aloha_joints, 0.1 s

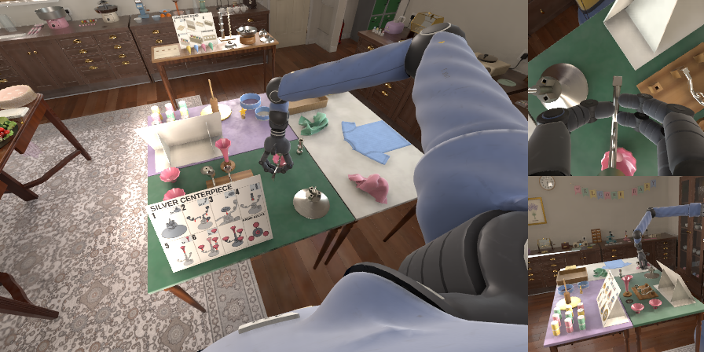R joints 94 48 -117 96 -69 13 89, 703 -365 160, -21 13 -97, 67 74 -4, 3, tips 0 -13 158, 15 12 160, -15 12 160. Torso joints 859. Base. Head -24 49. Camera 126 -65 893, 60 -25 -76, -41 -91 -2
[1.639, 0.842, -2.048, 1.679, -1.201, 0.230, 1.557, 0.02, 0.000, -0.013, 0.158, 0.015, 0.012, 0.160, -0.015, 0.012, 0.160, 0.859, 0.000, 0.000, 0.000, -0.418, 0.855]

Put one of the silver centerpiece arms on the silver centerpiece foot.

[1.656, 0.981, -2.033, 1.791, -1.168, 0.172, 1.755, 0.00, 0.000, 0.002, 0.148, 0.015, -0.002, 0.152, -0.015, -0.002, 0.152, 0.857, 0.000, 0.000, 0.000, -0.417, 0.855]
